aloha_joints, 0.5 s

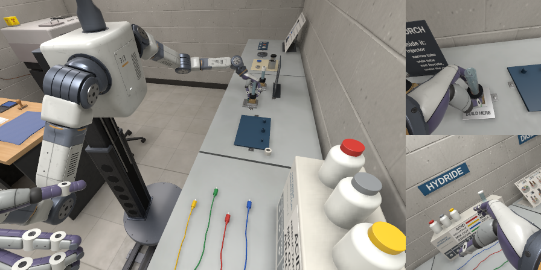R joints -20 28 96 129 91 -81 47, 261 -539 1272, 82 45 -35, 54 -82 21, 96, tips 15 -12 123, 21 106 124, 4 106 125, -13 107 122, -28 104 102. L joints 32 45 -19 59 82 -55 -8, 638 429 915, 3 -50 -87, -100 -6 0, 34, tips 16 -21 124, 24 -70 126, 6 -71 125, -10 -43 56, -22 -42 51. Torso joints 798. Base. Camera 464 -655 1513, -11 75 -65, 99 9 -6
[0.564, 0.790, -0.325, 1.025, 1.439, -0.958, -0.148, 0.35, 0.016, -0.021, 0.124, 0.024, -0.070, 0.126, 0.006, -0.071, 0.125, -0.010, -0.043, 0.056, -0.022, -0.042, 0.051, -0.344, 0.495, 1.668, 2.245, 1.583, -1.418, 0.814, 1.00, 0.015, -0.012, 0.123, 0.021, 0.106, 0.124, 0.004, 0.106, 0.125, -0.013, 0.107, 0.122, -0.028, 0.104, 0.102, 0.798, 0.000, 0.000, 0.000]

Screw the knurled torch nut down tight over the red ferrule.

[0.726, 0.727, -0.340, 0.765, 1.534, -1.152, -0.510, 0.52, 0.015, -0.013, 0.124, 0.024, -0.080, 0.126, 0.006, -0.079, 0.125, -0.010, -0.042, 0.058, -0.022, -0.041, 0.053, -0.345, 0.494, 1.672, 2.247, 1.585, -1.420, 0.815, 1.00, 0.015, -0.012, 0.123, 0.021, 0.106, 0.124, 0.004, 0.106, 0.125, -0.013, 0.107, 0.122, -0.028, 0.104, 0.102, 0.798, 0.000, 0.000, 0.000]
